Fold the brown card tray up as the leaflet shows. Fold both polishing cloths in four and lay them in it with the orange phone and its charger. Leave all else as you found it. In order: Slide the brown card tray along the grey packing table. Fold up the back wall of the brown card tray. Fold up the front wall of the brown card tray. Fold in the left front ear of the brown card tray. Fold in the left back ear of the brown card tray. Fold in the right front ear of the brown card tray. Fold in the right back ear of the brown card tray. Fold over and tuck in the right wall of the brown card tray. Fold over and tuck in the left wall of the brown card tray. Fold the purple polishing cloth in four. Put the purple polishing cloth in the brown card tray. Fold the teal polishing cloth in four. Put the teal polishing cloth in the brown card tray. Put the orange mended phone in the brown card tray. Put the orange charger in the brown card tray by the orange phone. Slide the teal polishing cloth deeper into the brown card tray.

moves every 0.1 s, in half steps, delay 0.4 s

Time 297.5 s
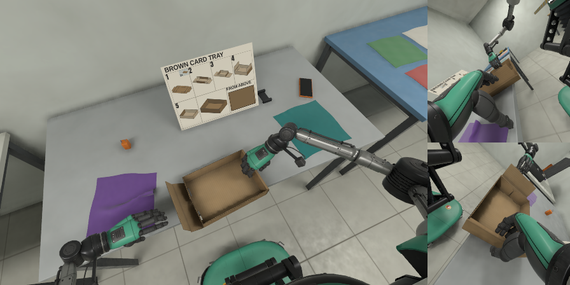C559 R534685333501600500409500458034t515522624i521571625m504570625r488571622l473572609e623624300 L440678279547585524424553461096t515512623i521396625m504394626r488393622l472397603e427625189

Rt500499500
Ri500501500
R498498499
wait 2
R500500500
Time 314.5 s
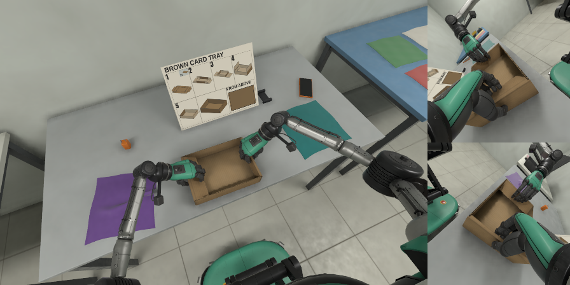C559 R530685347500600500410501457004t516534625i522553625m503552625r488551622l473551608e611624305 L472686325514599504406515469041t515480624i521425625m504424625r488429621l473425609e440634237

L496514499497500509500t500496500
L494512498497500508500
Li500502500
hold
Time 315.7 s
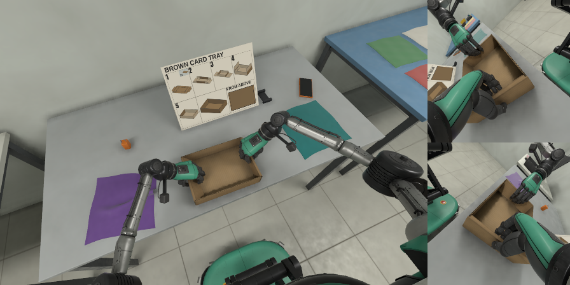C559 R530685347500600500410500457004t516534625i522553625m502552625r488551622l473551608e611624305 L470689325502600500405502469031t515475623i521429625m504428625r488429621l473430609e440632238

L492500497501500496500t500498500i500506499m500503500l500502500
L492500497502500494500
L494500498503500492500t500497499i500504499
Rm503489493 L494500498503500492500
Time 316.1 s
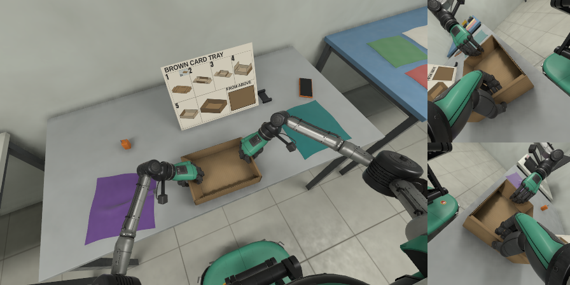C559 R530685347500600500410500457004t516534625i522554625m502552625r488551622l473551608e611624305 L470689324504600501405505469030t515474624i521429625m504428625r488429621l473430609e439633238

L494498498503500492500t500496499i500505499l500501500
L494498498501500492500i500506499m500503499
L494498498501500492500t500495499i500507499m500504499
Ri497484493m498489494 L496498499501500496500t501495499i500507499
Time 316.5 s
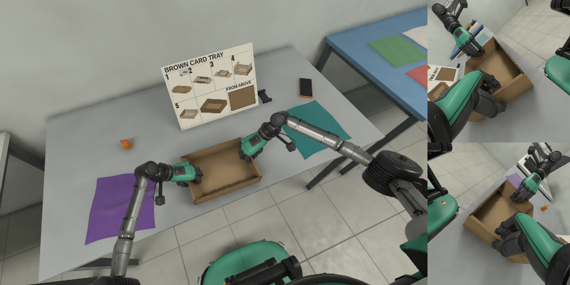C559 R530685347500600500410500457004t516535624i522554625m503552625r488551622l473551608e611624305 L469689324509600503405509469028t515472623i521429625m504429625r488429621l472432609e439633237

Lt501494499i500508499m500504499
Lt501493499i500508499m500504499l500501500
Ri499485494r500496498 Lt501492498i500509498m500505499r500501500
Lt501491498i499510498m500505499l500502500
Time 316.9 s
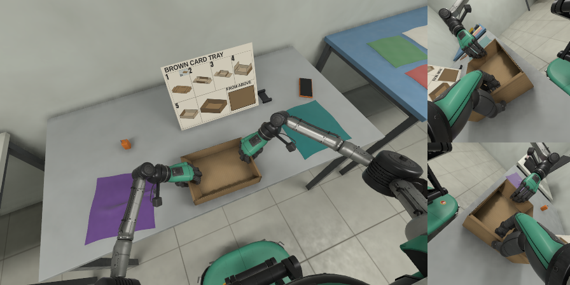C559 R530685347500600500410500457004t517535624i522554625m507553625r488551622l473551608e611624305 L469689324513599504406514469025t515470623i521430625m504430625r488429621l472433609e439634236

Lt501490498i499510498m500505499l500502500
L500500500t501489497i499510498m500505499r500501500
Lt501487496i500511497m500506498l500502500
Lt502486495i500513496m501507498r500501500l500502500
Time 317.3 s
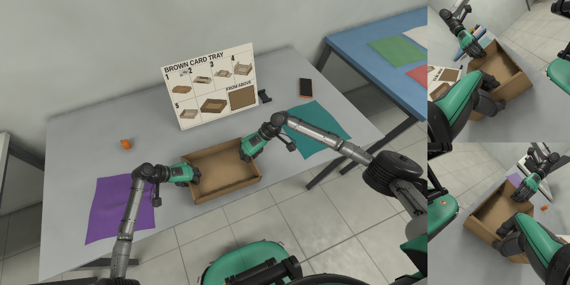C559 R530685347500600500410500457004t515535624i519554625m505553625r487551622l473551608e611624305 L468689324513599504406514469020t516468623i521433625m504432625r488430621l472434609e439634236

Lt502485495r500501500
Lt502484495i499513496r500501500
Lt502482494i499514496m500507498r500502500
hold
Lt502480493i500515496m500508498r500502500l500501500
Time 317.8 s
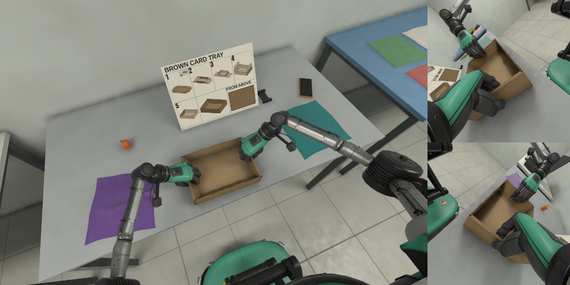C559 R530685347500600500410500457004t515535624i518554625m505553625r487551622l473551608e611624305 L468689324513599504406514469019t515467623i521433625m504433625r488431621l472437609e439634236

Lt502479492i500515495m500508497r500502500
Lt502477491i499516495r500502500
hold
Lt503475490i499517494m500509497r500502500
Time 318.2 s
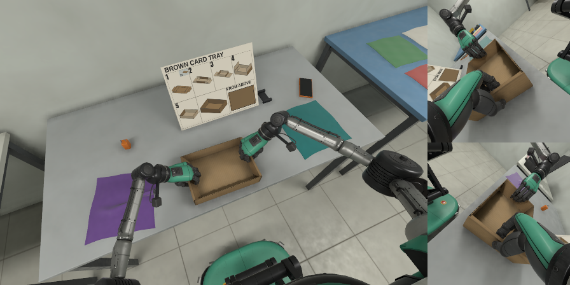C559 R530685347500600500410500457004t515535624i518554625m505553625r487551622l473551608e611624305 L468689324513599504406514469017t515467623i521434625m504434625r488433621l472437609e439634236

L498498499
L496498499t503473489i500518494r500503499
L494498498t504472488i499519493m501510496
Lt504471487i499520493m501511496r500503499l501502500
Rt500527488 L495500496
Lt504470486i500522492m501512495l501503499
Lt504469485
